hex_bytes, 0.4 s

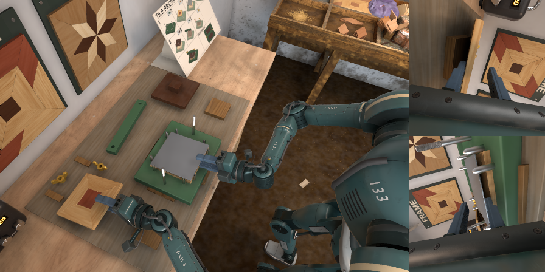R 35 765 431, -87 31 39, 28 95 -12, 33. L -253 770 283, -90 25 35, -23 -97 9, 42. Base. Camera 848, 5 82 57, 100 -6 0

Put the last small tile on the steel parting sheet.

80282977A800800800B498017FD804800800800FFC800800800
